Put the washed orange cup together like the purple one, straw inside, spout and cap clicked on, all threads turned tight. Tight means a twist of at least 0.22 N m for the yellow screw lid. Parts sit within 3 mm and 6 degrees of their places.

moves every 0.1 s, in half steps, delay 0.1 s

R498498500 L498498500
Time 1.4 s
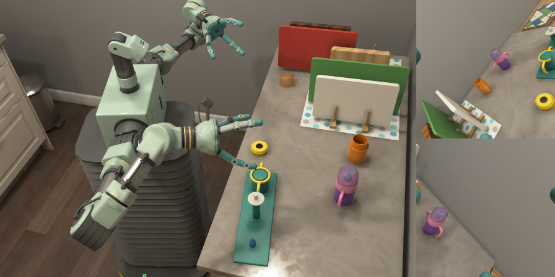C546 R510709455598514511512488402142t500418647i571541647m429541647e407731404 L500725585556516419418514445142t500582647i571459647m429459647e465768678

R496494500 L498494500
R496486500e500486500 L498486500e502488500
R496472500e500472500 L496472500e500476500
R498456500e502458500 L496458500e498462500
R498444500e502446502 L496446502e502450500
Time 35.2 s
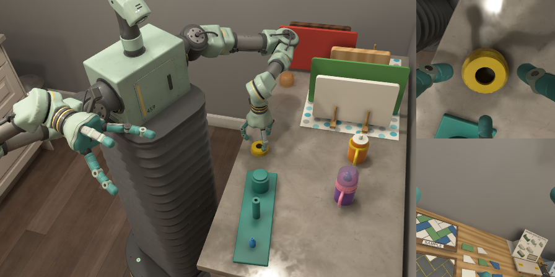C546 R442666404582514445446488417142t500418647i571541647m429541647e330688431 L521801539500600500572500569077t500546647i541476647m459476647e548740603

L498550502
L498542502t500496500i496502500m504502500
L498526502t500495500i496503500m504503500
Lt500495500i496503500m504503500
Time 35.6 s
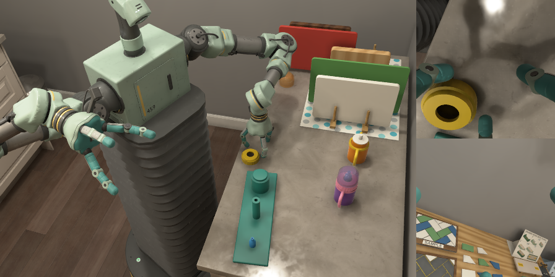C546 R442666404582514445446488417142t500418647i571541647m429541647e330688431 L521810539500600500572499569074t500544647i539477647m461477647e546744603

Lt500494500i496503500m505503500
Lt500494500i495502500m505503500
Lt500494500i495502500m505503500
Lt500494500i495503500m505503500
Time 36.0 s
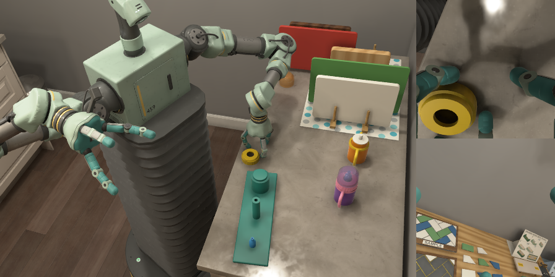C546 R442666404582514445446488417142t500418647i571541647m429541647e330688431 L520811539500600500572499569061t500537647i534480647m466481647e546745604

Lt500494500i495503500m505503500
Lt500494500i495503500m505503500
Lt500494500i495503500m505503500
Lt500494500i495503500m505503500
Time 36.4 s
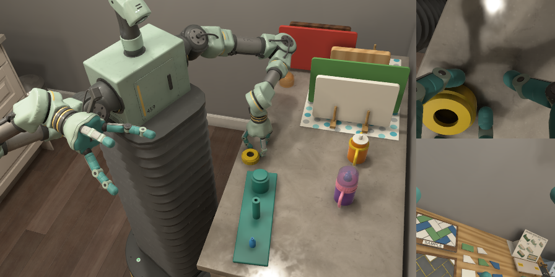C546 R442666404582514445446488417142t500418647i571541647m429541647e330688431 L520811539500600500572499569046t500529647i528484647m472484647e546745604

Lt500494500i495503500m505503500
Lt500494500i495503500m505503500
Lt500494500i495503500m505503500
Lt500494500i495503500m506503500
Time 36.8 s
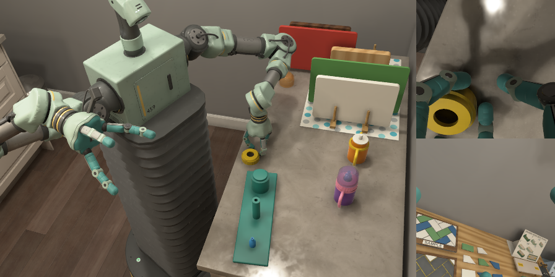C546 R442666404582514445446488417142t500418647i571541647m429541647e330688431 L520811539500600500572499569032t500522647i522487647m478488647e546745604

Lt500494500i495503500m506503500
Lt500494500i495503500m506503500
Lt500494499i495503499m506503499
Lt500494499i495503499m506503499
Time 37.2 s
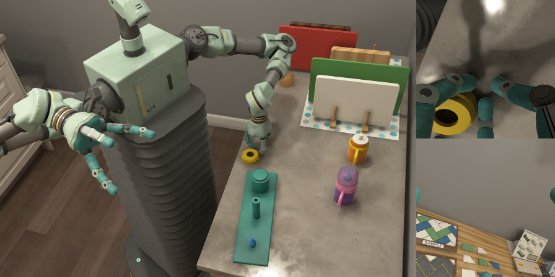C546 R442666404582514445446488417142t500418647i571541647m429541647e330688431 L520811539500600500572499569018t500514647i516490647m485491647e546745604

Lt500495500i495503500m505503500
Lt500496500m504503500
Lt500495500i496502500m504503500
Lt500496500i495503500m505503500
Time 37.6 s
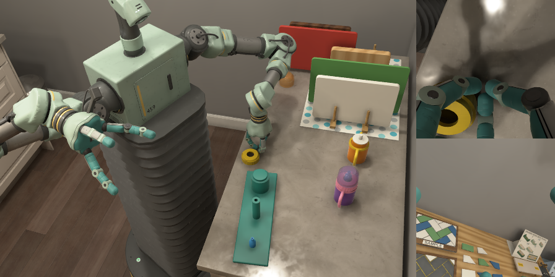C546 R442666404582514445446488417142t500418647i571541647m429541647e330688431 L520811539500600500572499569005t500508647i511493647m491495647e546745604

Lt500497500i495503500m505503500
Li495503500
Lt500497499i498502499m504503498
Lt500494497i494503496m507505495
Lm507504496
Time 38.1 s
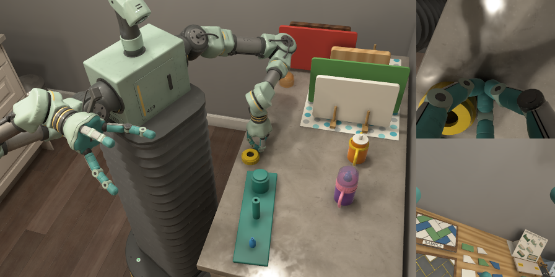C546 R442666404582514445446488417142t500418647i571541647m429541647e330688431 L520811539500600500572499569000t500506647i507496647m493496648e546745604

Lm507504496
Li495503497
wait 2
Lt500495497
Lm506504496
Lt500496497
Lt500496498
Lm506503497
hold
L500496502t500497498i496502498m505503497
L500484502t500508500i505497500m496497500
L500472502498502500500t500522501i521488501m478487501
L498462502t500537500i532482500m468481500
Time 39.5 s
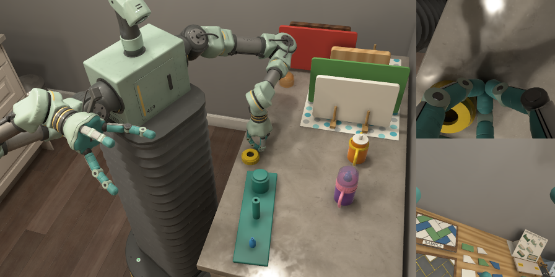C546 R442666404582514445446488417142t500418647i571541647m429541647e330688431 L521809539500600500572500569005t500511647i510494647m492494647e546745604

L498460502i528484500m471483499
L498458500t500520498m482490498
L496460498t500508499m492496499
L491462493
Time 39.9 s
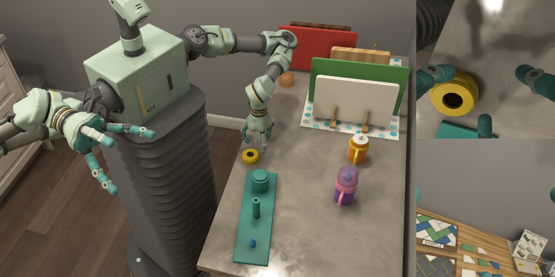C546 R442666404582514445446488417142t500418647i571541647m429541647e330688431 L520803539500600499573500569076t500546646i540477647m461476647e547742604

L487468487m499500500
L484474484t500499501m500501500
L480482482
L478488480
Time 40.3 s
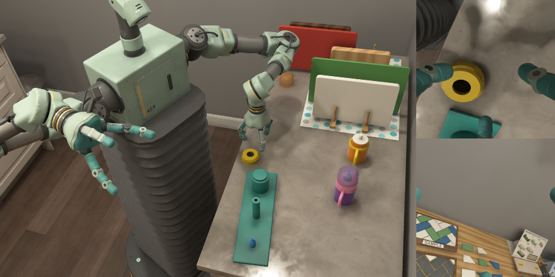C546 R442666404582514445446488417142t500418647i571541647m429541647e330688431 L518797536500600499573500569078t500547647i541476647m459476647e549741600

L478494480
L478496480
L478496478
L478496478
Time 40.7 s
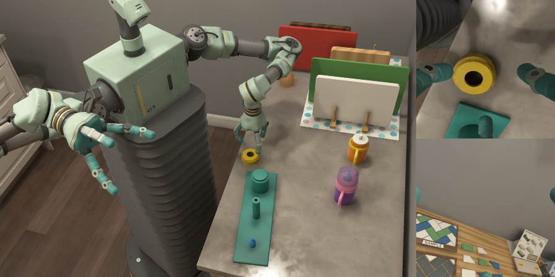C546 R442666404582514445446488417142t500418647i571541647m429541647e330688431 L514796532500600500573500569078t500547647i541476647m459476647e550743594

L480496480
L487498489
L494498497
hold
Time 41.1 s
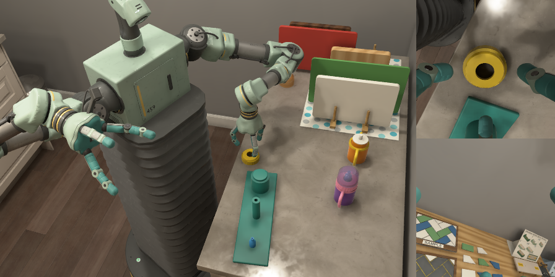C546 R442666403582514445446488417142t500418647i571541647m429541647e330688431 L511796529500600500573500569078t500547647i541476647m459476647e550745587

hold
hold
L498518502
L498540502500498502500
L498558502
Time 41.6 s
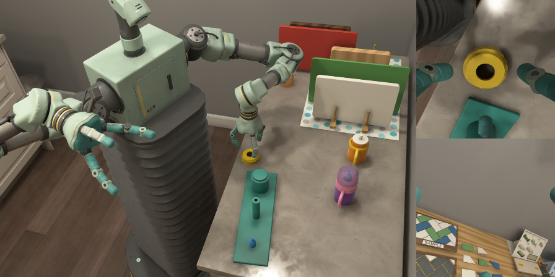C546 R442666404582514445446488417142t500418647i571541647m429541647e330688431 L511798529500600500573500569078t500547647i541476647m459476647e550745587

L498560502e487524509
L498552502e489520507
L498542502t500496500i496502500m504502500
L500524502t500495500i496503500
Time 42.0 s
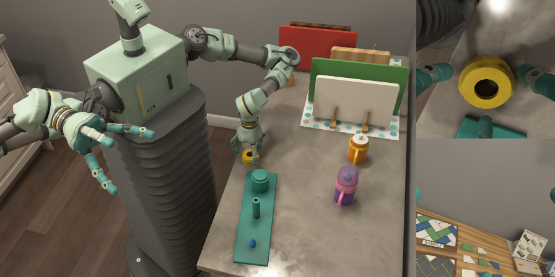C546 R442666404582514445446488417142t500418647i571541647m429541647e330688431 L511808529499600500572501569078t500546647i541476647m459477647e548750589

Lt500494500i496503500m504502500
L500500502t500494500i495503500m504503500
Lt500494500i495503500m505503500
Lt500493500i495503500m505503500
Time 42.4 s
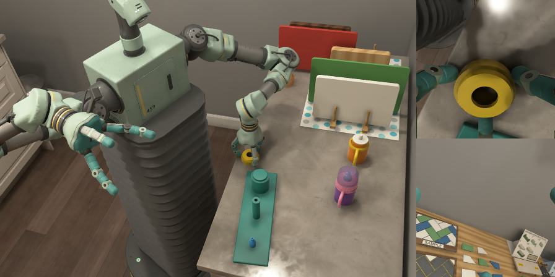C546 R442666403582514445446488417142t500418647i571541647m429541647e330688431 L511811529499600500572501569065t500539647i536480647m464479647e547751590

Lt500494498i494503498m506503498
Lt500484494i480511493m519511493
Lt500475490i469518486m531519486
Lt500472489i465520483m535521484
Lm534520484
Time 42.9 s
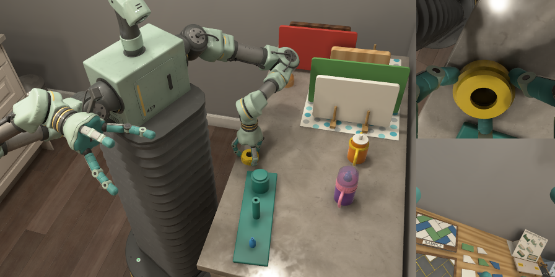C546 R442666404582514445446488417142t500418647i571541647m429541647e330688431 L511811529499600500572501569060t500536646i534481646m466480646e547751590

hold
hold
L500476502500498500500
L506450501500492500500
L518418500500480500500
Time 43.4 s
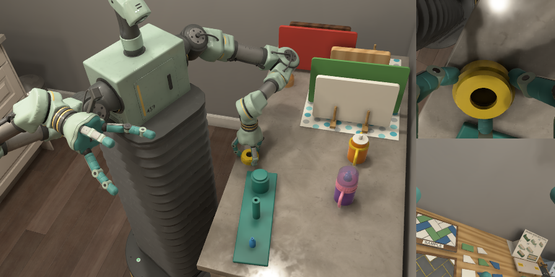C546 R442666404582514445446488417142t500418647i571541647m429541647e330688431 L511810529499600500572501569059t500535646i534481646m466480646e547751590

L534400500500466498500
L560390498498454496500
L584392497493448493500
L600404497484446484500
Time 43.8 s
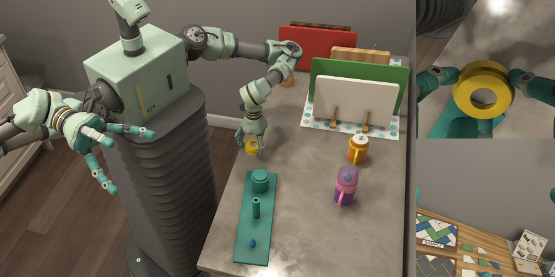C546 R442666403582514445446488417142t500418647i571541647m429541647e330688431 L517794528501600499559500581059t500535646i534481646m466480646e550743590

L608420498477448472500
L608438498472452465500
L610450498468454461500
L616460495470454465500
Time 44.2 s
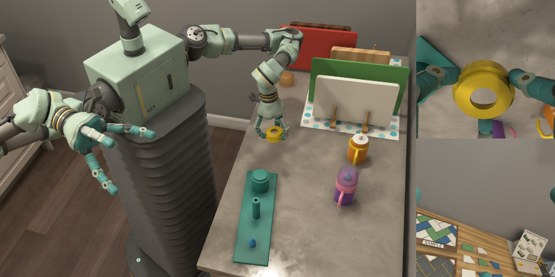C546 R442666404582514445446488417142t500418647i571541647m429541647e330688431 L536779527516598490530505595059t500535646i534481646m466480646e551733598

L628464494473452473500
L638470491479450488500
L646476492484448504500
L646484490494448521500
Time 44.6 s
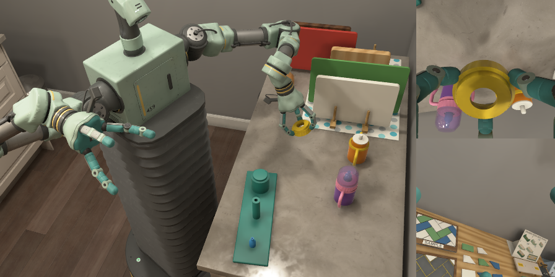C546 R442666404582514445446488417142t500418647i571541647m429541647e330688431 L559773526536591482503519598059t500535646i534481646m466480646e550731604

L642490491501452532500
L626498492506456540500
L612504492506460540500
L598510493508464537500e522472409
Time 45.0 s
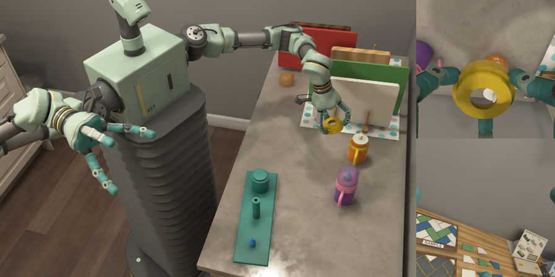C546 R442666404582514445446488417142t500418647i571541647m429541647e330688431 L584771524525596490470517594059t500535646i534481646m466480646e552731596

L588514494507466529500e520466407
L582518497507468525500e516462404
L568524499506472517500e508476411
L550532501503478510500i465518484m534519484e504490429
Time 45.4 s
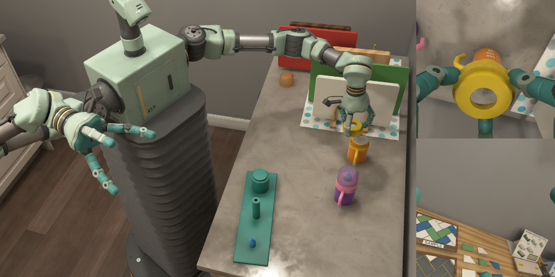C546 R442666404582514445446488417142t500418647i571541647m429541647e330689431 L600774523505600498449504586059t500535646i534481646m466480646e556725580

L528528501502486504500
hold
hold
hold
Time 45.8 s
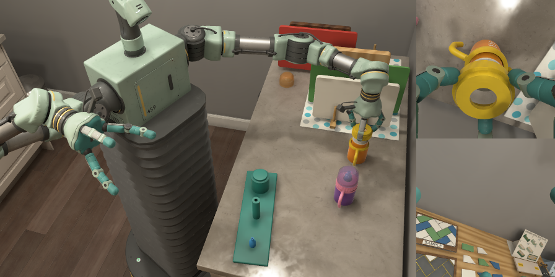C546 R442666403582514445446488417142t500418647i571541647m429541647e330689431 L607779522499600500440500580059t500535646i533480646m466480646e556724571

hold
hold
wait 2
L496498500
hold
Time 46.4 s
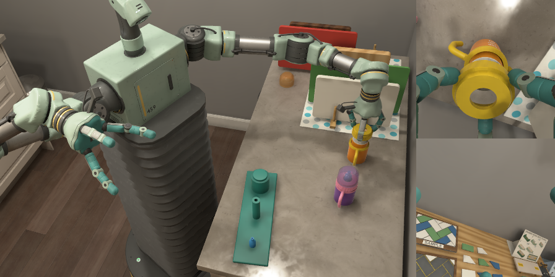C546 R442666404582514445446488417142t500418647i571541647m429541647e330689431 L607779522500600500440500580059t500535646i533480646m466480646e556724571

hold
hold
L498510504
L499522506498498500500
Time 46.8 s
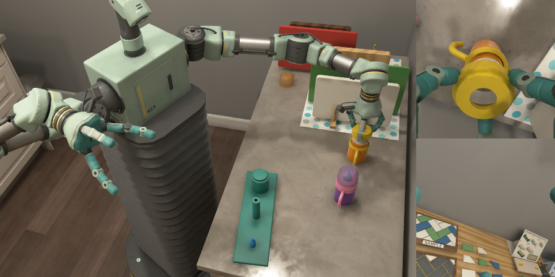C546 R442666404582514445446488417142t500418647i571541647m429541647e330689431 L607779522500600500440500580059t500535646i533480646m466480646e556724571

L497530506
L498526504
L498516502
L498506502
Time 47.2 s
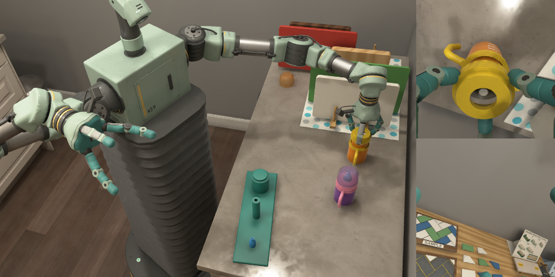C546 R442666404582514445446488417142t500418647i571541647m429541647e330689431 L607784523500600499439500579059t500535646i533480646m466480646e556727572

hold
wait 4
L498498502500500498500
L498502502
L498506502
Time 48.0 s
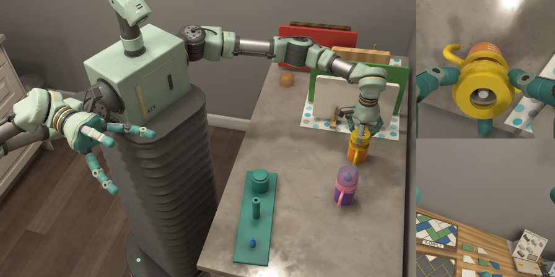C546 R442666404582514445446488417142t500418647i571541647m429541647e330689431 L607785523500600499439500579059t500535646i533480646m466480646e556727572

L498510502
L498512502
L498512502
L498510502
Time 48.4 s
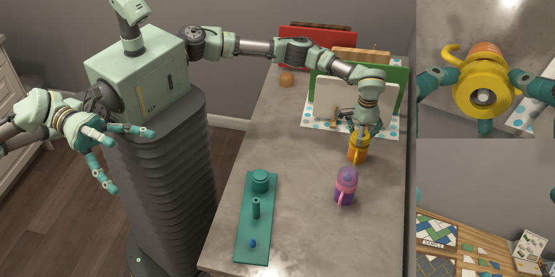C546 R442666404582514445446488417142t500418647i571541647m429541647e330689431 L607787523501600499439501579059t500535646i533480646m466480646e556729572

L498510502
L498510502t500474490i465518483m535519483
L498512502
L498498502
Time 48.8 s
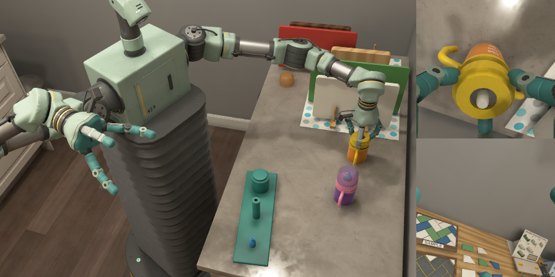C546 R442666404582514445446488417142t500418647i571541647m429541647e330689431 L607789523501600499439501579059t500535646i533480646m466480646e555730572

L498496502
hold
hold
hold
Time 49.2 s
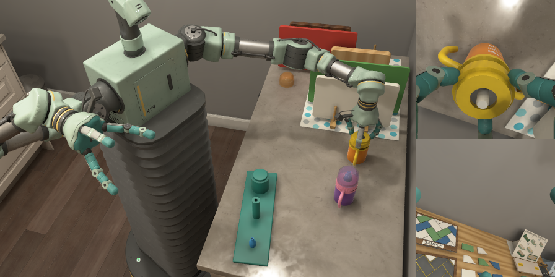C546 R442666404582514445446488417142t500418647i571541647m429541647e330688431 L607789523501600499439501579059t500535646i533480646m466480646e555730572

hold
L498498502500504500500
L498502502500520500500
L498508502500544500500
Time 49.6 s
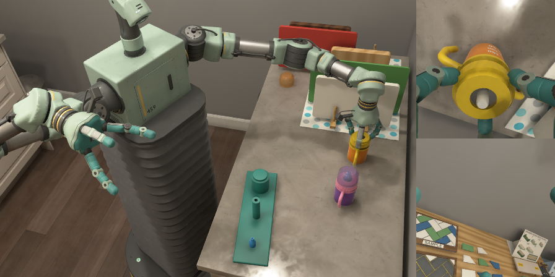C546 R442666404582514445446488417142t500418647i571541647m429541647e330689431 L607789523501600499440501580059t500535646i533480646m466480646e555730572

L498514502500572500500
L500514502500592500500
L500514502500604500500
L500512502502608500500
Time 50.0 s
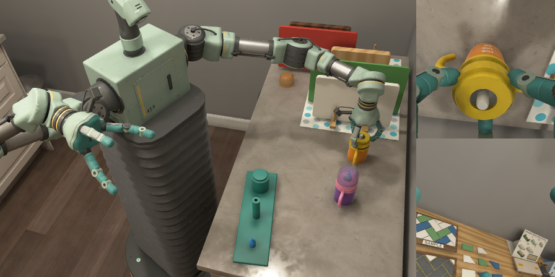C546 R441666404582514445446488417142t500418647i571541647m429541647e330688431 L608789523501600499472501596059t500535646i533480646m466480646e556729572

L500512502502610500500
L500512502502610500500
L500512502500610500500
L500512502500610500500
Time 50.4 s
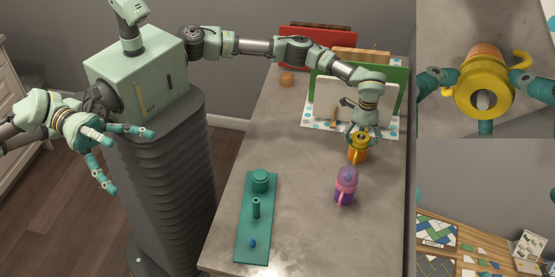C546 R442666404582514445446488417142t500418647i571541647m429541647e330688431 L608789523501600499537500593059t500535646i533480646m466480646e556727571

L500512500500610500500
L500510500502610498500
L500510500502610498500m535518483
L500510500502610498500
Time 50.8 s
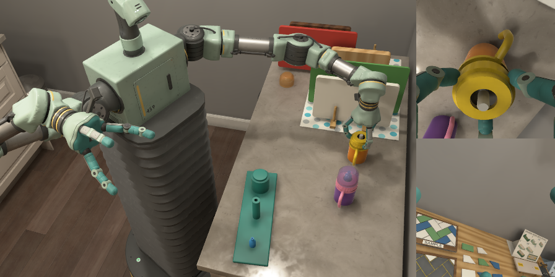C546 R441666404582514445446488417142t500418647i571541647m429541647e330688431 L608789523500600499586500551059t500535646i533480646m466480646e556725571

L500510500500610500500
L498510498500610500500
L498510498500612498500
L498508498500612498500
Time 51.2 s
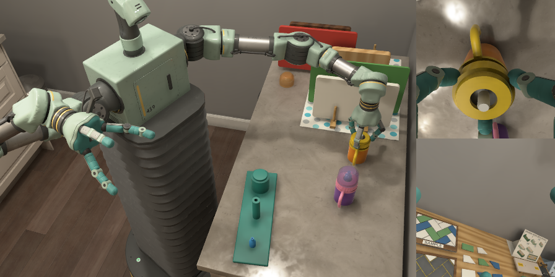C546 R441666404582514445446488417142t500418647i571541647m429541647e330688431 L608789522500600499599500487059t500535646i533480646m466480646e556723570

L496508500500610498500
L496508500500610498500
L496508500500610498500
L496508500500610498500
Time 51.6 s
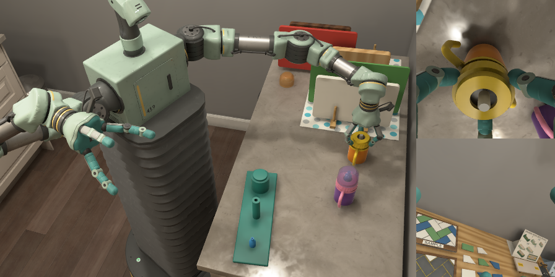C546 R442666404582514445446488417142t500418647i571541647m429541647e330688431 L608790522500600499569499428059t500535646i533480646m466480646e557721570

L496508500500610498500
L496508500500610498500
L496508500500610500500
L496506500500610500500
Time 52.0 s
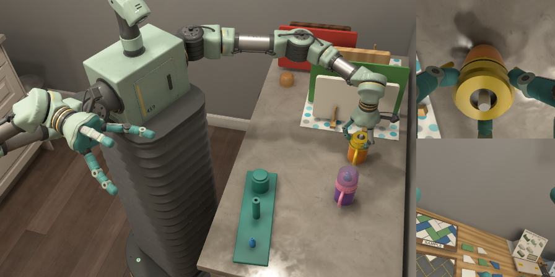C546 R441666404582514445446488417142t500418647i571541647m429541647e330688431 L608790522501600499510499400059t500535646i533480646m466480645e557720570

L496506502500610500500
L494508503500610498500
L494508503500610498500
L494508505500610498500
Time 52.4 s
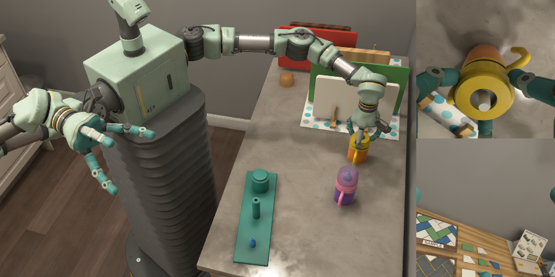C546 R442666404582514445446488417142t500418647i571541647m429541647e330688431 L608790522501600499446500416059t500535646i533480646m466480645e557719570

L496508504500608500500
L496508504500594500500
L496508504500574500500
L496508502500546500500
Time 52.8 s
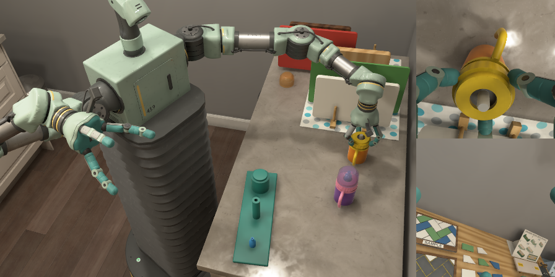C546 R442666404582514445446488417142t500418647i571541647m429541647e330688431 L607790522501600499407501465059t500535646i533480646m466480645e557718571

L498508502t500475491i466519484m536518484
hold
hold
L498506502t500476491i467519485m534517485
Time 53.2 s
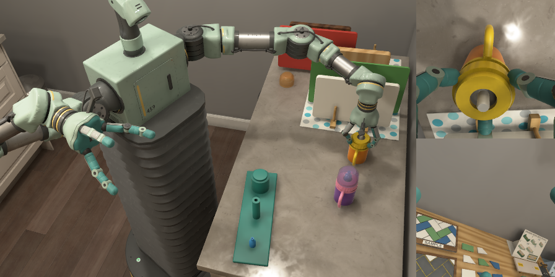C546 R442666404582514445446488417142t500418647i571541647m429541647e330688431 L607790522501600499401501484059t500535646i533480646m466479646e557717571

L498502502t500488497i483510495m518509495
L498498500t500501500i500500501m500500501
L498496500t500502500i501499500m499499500
Lt500502500i502499500m498499500
Lt500503500i503498500m498499500
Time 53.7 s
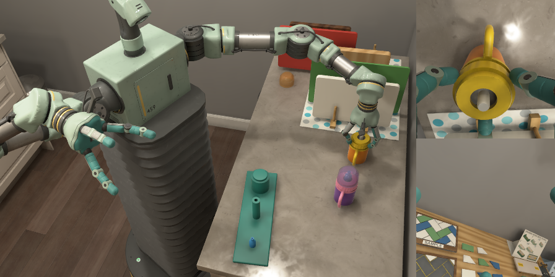C546 R442666404582514445446488417142t500418647i571541647m429541647e330688431 L607790522501600500401501484064t500538646i535479646m464478646e557717571

L498498502498496500500t500508500i506497500m495497500
L498498502498476500500t500508500i504498500m494497500
L498498502500448500500m497499500
L498496500500410502500i501500500m500501500
